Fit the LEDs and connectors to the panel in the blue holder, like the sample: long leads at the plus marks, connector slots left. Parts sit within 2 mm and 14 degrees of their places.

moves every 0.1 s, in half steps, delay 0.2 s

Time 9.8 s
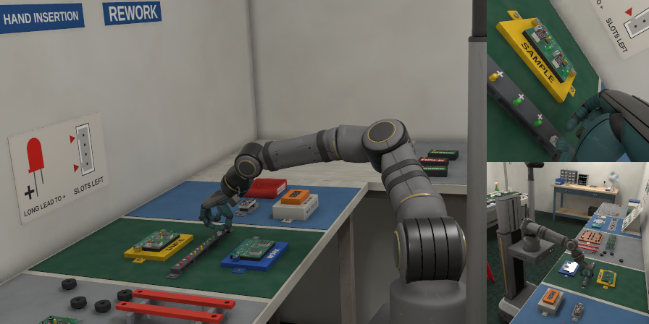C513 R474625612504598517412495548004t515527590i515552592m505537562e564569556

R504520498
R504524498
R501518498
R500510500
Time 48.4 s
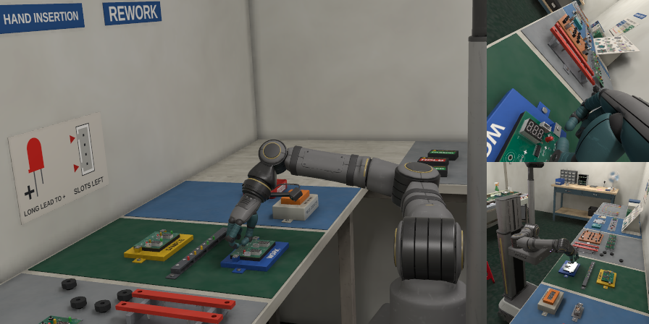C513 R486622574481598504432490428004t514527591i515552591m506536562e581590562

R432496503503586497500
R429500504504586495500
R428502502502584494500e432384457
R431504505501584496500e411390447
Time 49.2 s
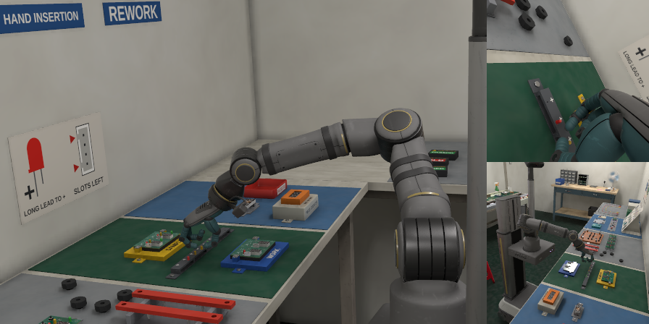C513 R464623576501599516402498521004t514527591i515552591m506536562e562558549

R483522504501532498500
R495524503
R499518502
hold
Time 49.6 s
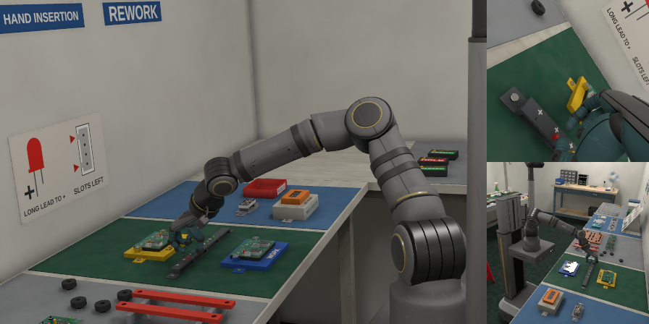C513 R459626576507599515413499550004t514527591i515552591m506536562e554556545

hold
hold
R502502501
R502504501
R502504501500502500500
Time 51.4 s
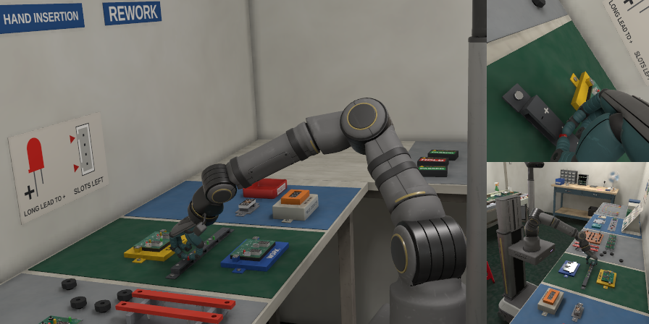C513 R459629576508599515414499552000t514529590i516544591m506536562e552556545

hold
Rm500500498
Ri500498499
hold
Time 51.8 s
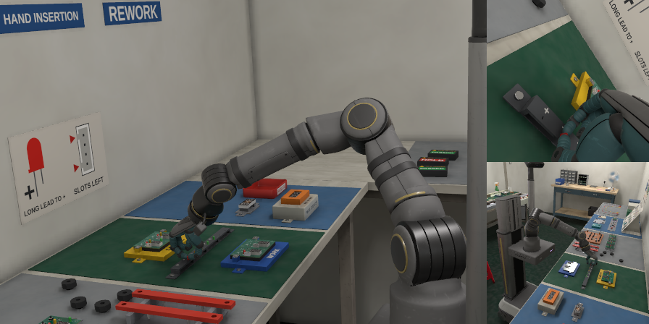C513 R459628576508599515414499551000t515531590i516545592m506536559e552556545

hold
R500494500
R500490500
R502484501
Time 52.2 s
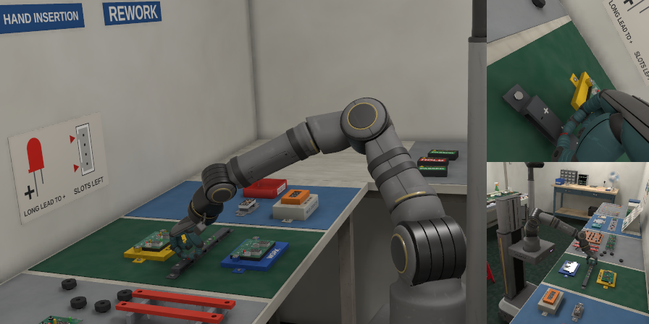C513 R459628576508599515414499551000t515531590i516545591m506536558e552556544

R502480501500498500500
R509474502500484500500
R517472504500468500500
R532476508500446500500e570520535
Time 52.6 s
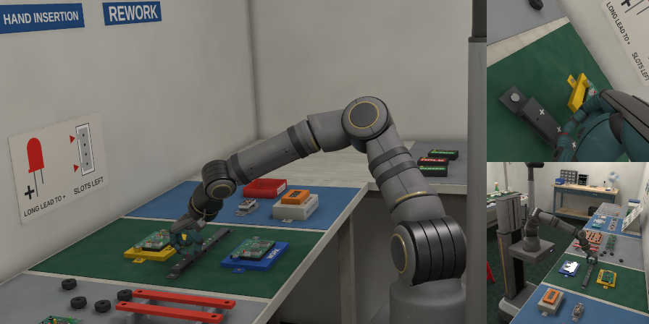C513 R459626576508599515414499551000t515531590i516545591m506536558e553555544

R547482513502430501500e590548554
R561484517500420503500e605576564
R571488520500416503500e602598562
R577492523499414504500e590612554
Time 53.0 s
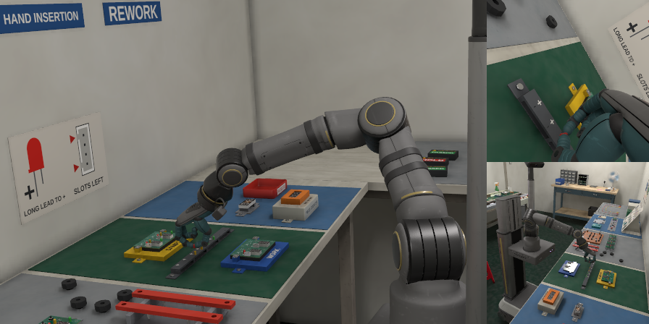C513 R465622578502598518402499520000t515531590i516545591m506536558e568561552

R582496524499414504500e568612543
R582500524497414503500e544602531
R579504521499414502500e516584524
R570508519497414500500e492566519
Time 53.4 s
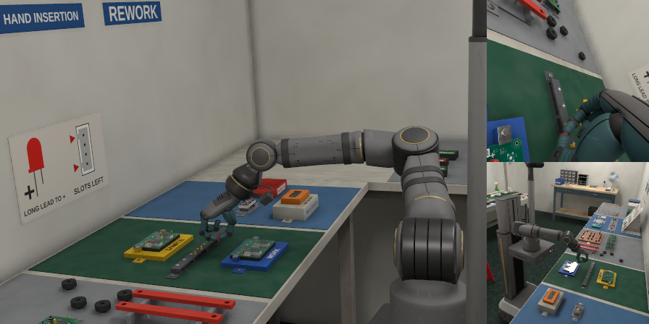C513 R479620581491598516405496468000t515531590i516545591m506536558e581580560

R561508517497416500500e474548515
R545512514497428500500e463532513
R531516510498444499500e464522509
R516518503500468497500
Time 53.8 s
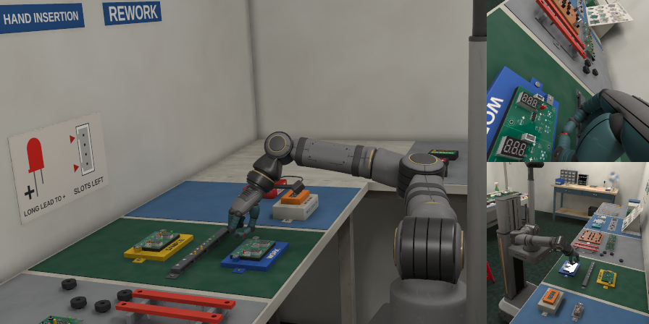C513 R491621585483598509433495426000t515531590i516545591m506536558e579590563

R506518499
R501512498
hold
hold
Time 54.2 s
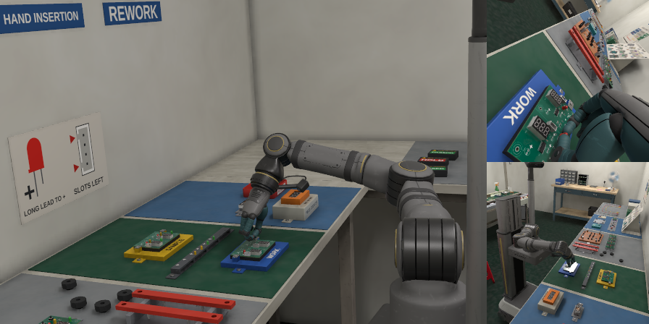C513 R494624586482598505448495415000t515531590i516545591m506536558e576592564

hold
R499504502493498502500t500502500i501497498
R499506502486498504500
hold
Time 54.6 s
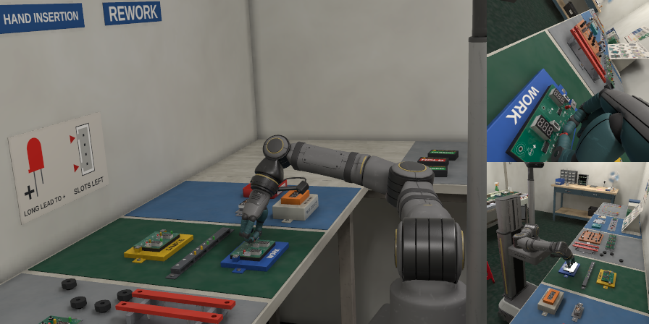C513 R494624585482598505448495415000t515531590i516545591m506536558e576592564

hold
hold
R499500502
hold
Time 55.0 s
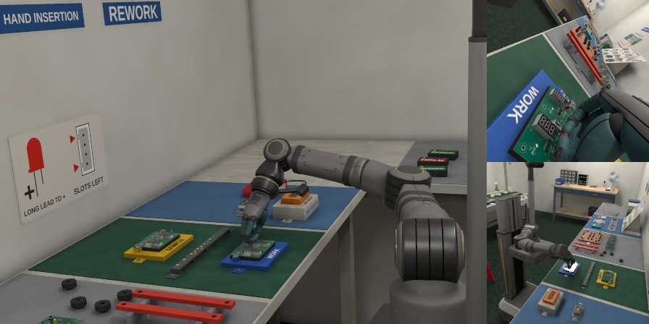C513 R494625585480598499449489415000t514531591i516544591m506536558e575594564

R497502500
R498504499
hold
hold
hold
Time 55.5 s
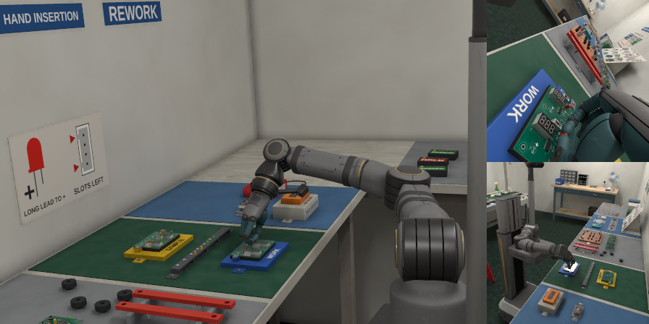C513 R493626585481598499449489415000t514531591i516544591m506536558e575594564

R500502500
R500504500t500502499i500498499
hold
hold
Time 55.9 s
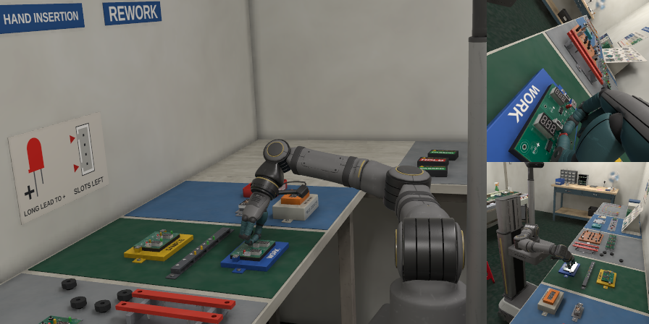C513 R493626585480598499449489415000t514531591i516544591m506536558e575594564

hold
Ri500499500
Rt500501500
Rt500499500i500501500
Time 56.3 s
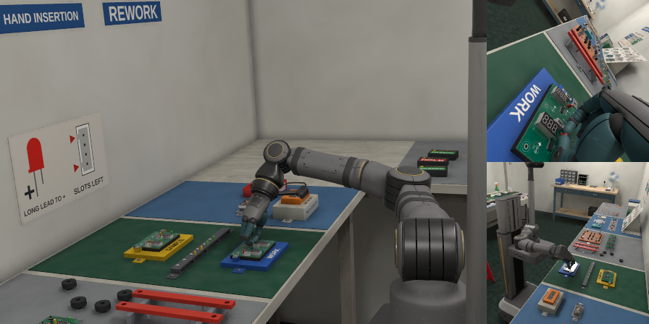C513 R493626585481598499449489415000t514531591i516544591m506536558e575594564

Rt500498500
Rt500498500i500502500
Rt500497500i500503500
Rt500497500i499504500
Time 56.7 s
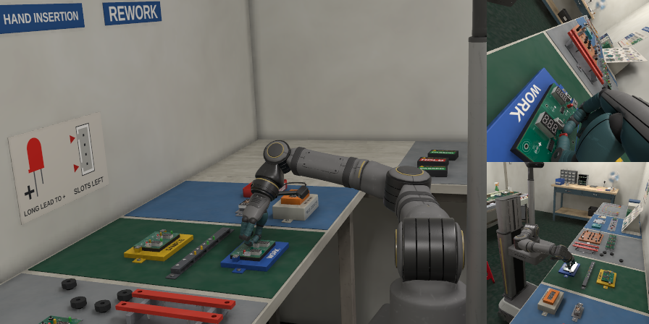C513 R493626585481598499449489415000t514529591i516546591m506536558e575594564

Rt500499500i499505500m500500501
Rm500500503
hold
Rm499500503
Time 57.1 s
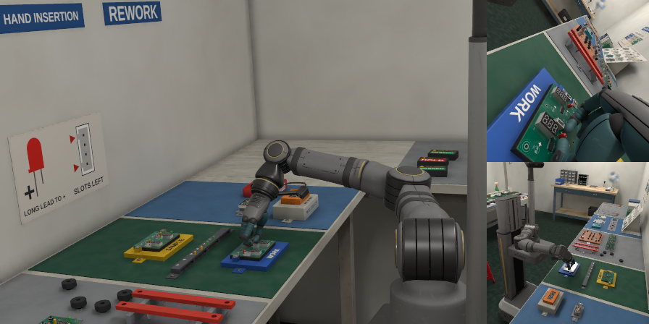C513 R493626585481598499449489415004t514527591i515550591m506536558e575594564

hold
hold
R500490500
R500482500500504500500
R497478500500516500500
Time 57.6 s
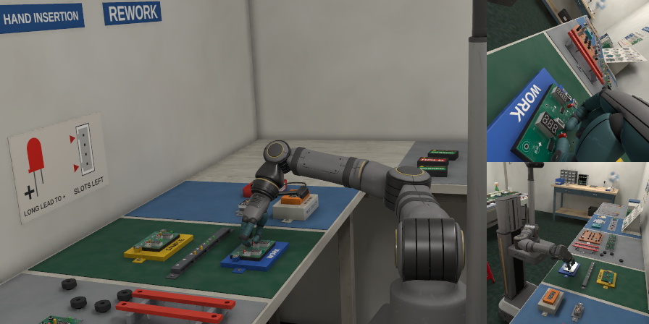C513 R493626585481598499449489415004t514527591i515552592m505536562e575594564

R493480499500530500500
R484486497501552498500
R477490496501568498500e558476483
R470494496503580497500e555468481
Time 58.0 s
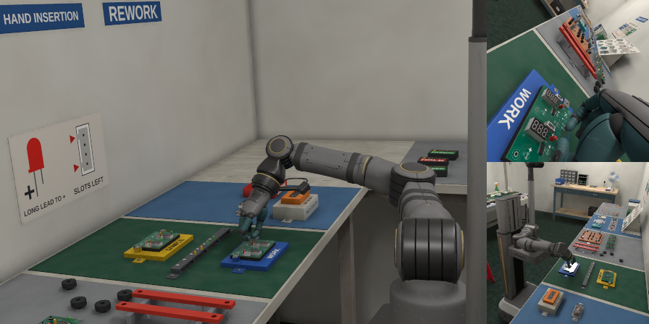C513 R492623586481598502436489424004t514527591i515552592m505536562e579591563

R465494495503582500500
R458496494501584498500
R453496494501584498500
R450498495503584497500
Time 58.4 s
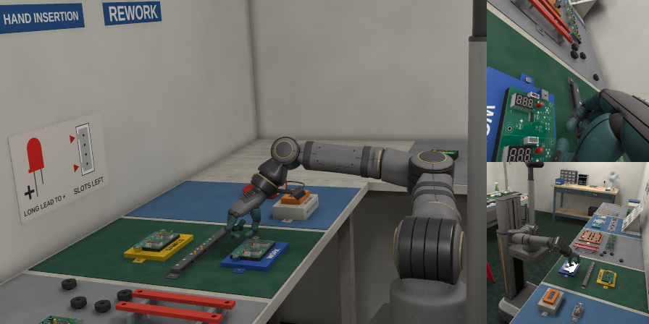C513 R488622585486598511410492458004t514527591i515552592m505536562e586586561

R447498495501582496500e443376450
R447500495501582496500e416376438
R446502496500584497500e395388429
R447500498500584497500e385408425
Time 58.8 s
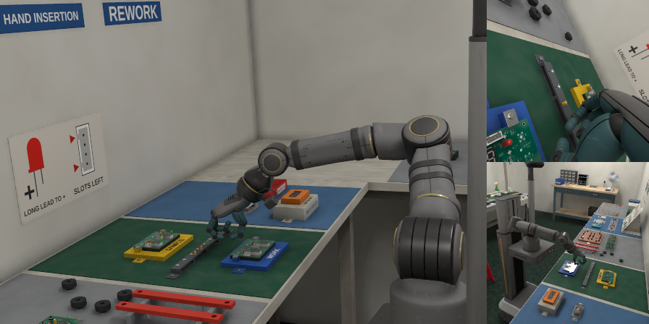C513 R478622584497599517401495514004t514527591i515552592m505536562e579562551

R449498499501584498500e386440437
R453498500501584498500e394472456
R456500500501586498500e401500475
R462504499500586497500e405520489
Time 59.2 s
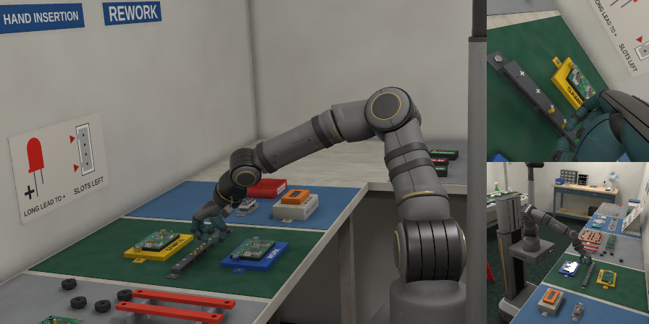C513 R470622584507599515420497560004t514527591i515552592m505536562e559550541

R469508500500584497500e410534498
R477514499500570497500
R484518500500554497500
R492524501498532499500
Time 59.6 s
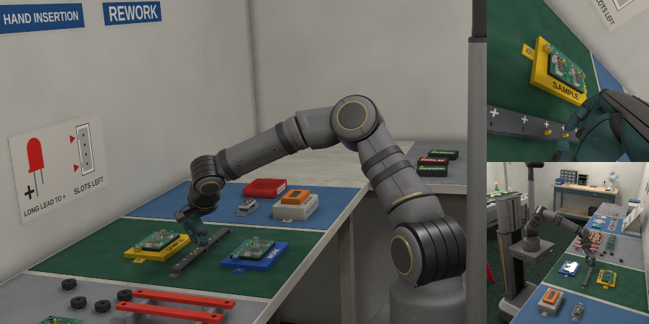C513 R464624584515599509459498591004t514527591i515552592m505536562e543555540

R497524500
R500518500
hold
R500502500
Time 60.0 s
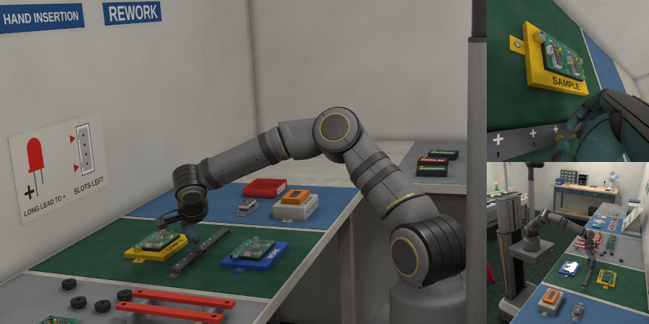C513 R463628583516598506473499596004t514527591i515552592m505536562e538558540

hold
hold
R502502501
R503504500
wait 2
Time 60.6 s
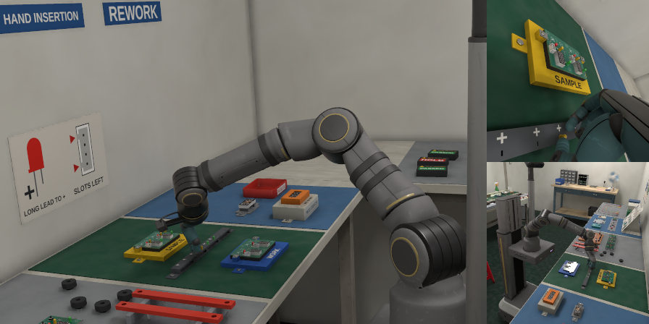C513 R463628583516598506472499596004t514527591i515552592m505536562e538558540

hold
Rt501500500
hold
Rt500505500i500495501
hold
Rt500504500
R500502500t500503500i501495500
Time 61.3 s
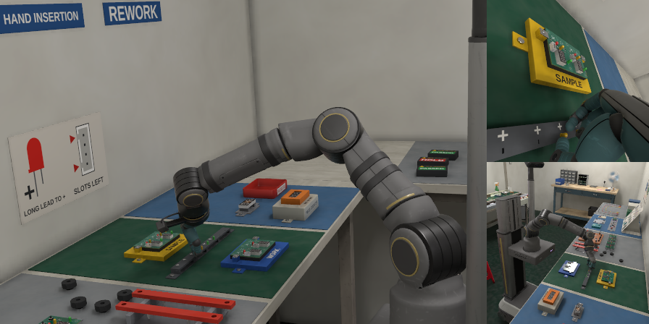C513 R463628583516598506472499596001t515529591i515550592m505536562e539558540

Rt500503500i501495500
Rt500500499i500499499
Rt501501498i500499499m500500499
Rm500500498
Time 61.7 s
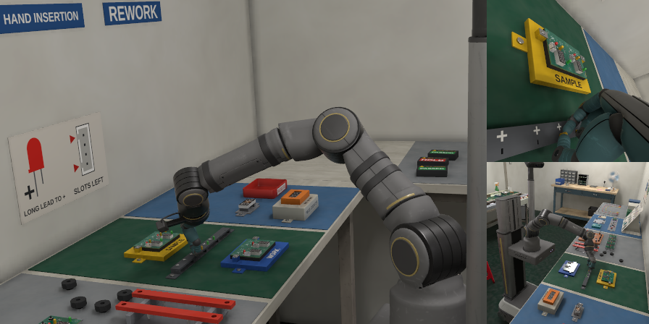C513 R463628583516598506472499596000t514532591i516546592m505536562e539558540

R500500500t500503498i500497499m500500497
R500496500t500503499
hold
Rm500501498
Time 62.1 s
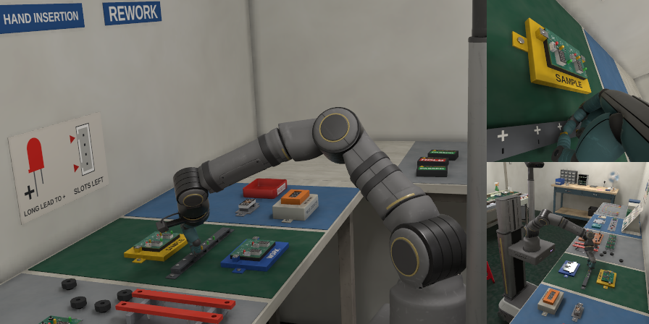C513 R463629583516598506472499596000t515532590i516546591m505536559e539558540

hold
hold
R499494502
R499490502
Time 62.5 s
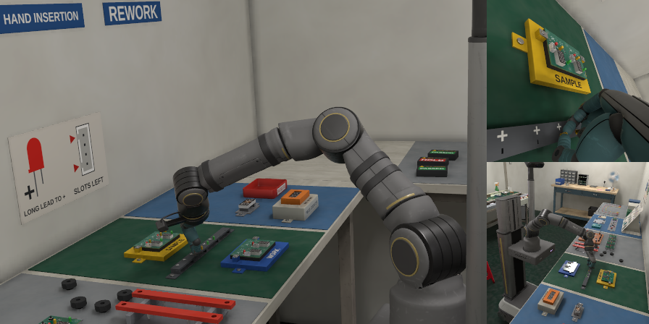C513 R463628583516598506472499596000t514532590i516546592m505537557e539558540

R500484500
R503480500500498500500
R507474498501486498500
R513468497503468500500
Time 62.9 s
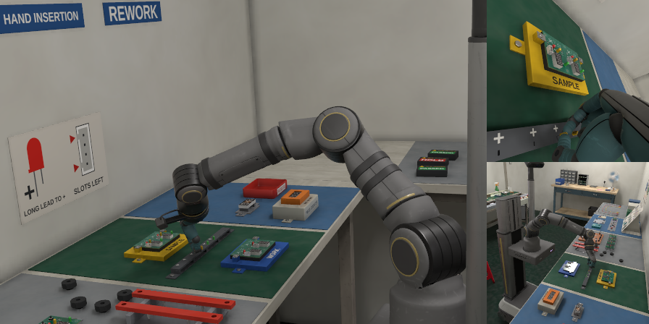C513 R463626583516598506472499596000t514532590i516546592m505537557e539557539

R525470495503446500500
R538478492503430500500e586454488
R550486490501420498500e597456487
R557490488504416498500e602464486
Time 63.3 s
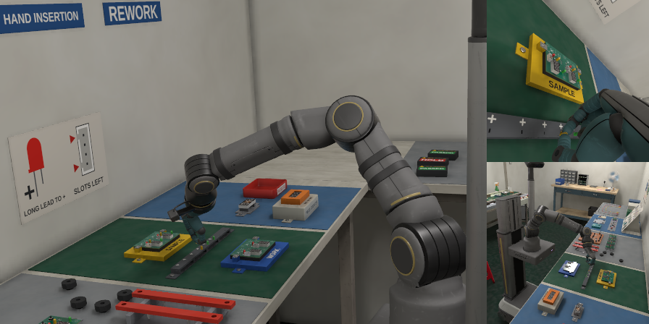C513 R467621583514598512447497585000t514532590i516546592m505537557e549551537

R564494486503416500500e606478492
R567500485503414500500e615504515
R566502487503414500500e628540544
R563502490502414501500
